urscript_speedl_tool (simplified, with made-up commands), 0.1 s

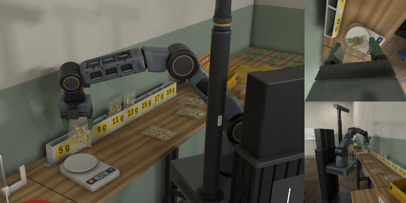R -243 589 1196, 2 97 26, 100 0 -5, 68. Base. Camera 758, 0 39 92, 100 0 0

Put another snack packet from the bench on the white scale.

speedl(in_tool([0.039, -0.029, 0.009, 0.34, 0.16, -1.20]), a=5)
rq_move(71)
set_base([0.000, 0.000, 0.00])
